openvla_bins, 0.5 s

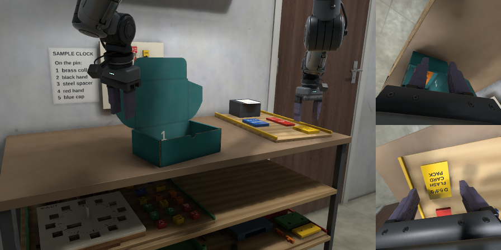R 479 -31 1221, -1 97 23, -93 7 -36, 82. L -170 -36 787, -4 89 46, -82 -29 49, 40. Base. Camera 314, 1 -97 -23

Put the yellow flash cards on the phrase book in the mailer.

128 159 134 127 130 128 141 128 128 128 128 128 128 108 128 128 128
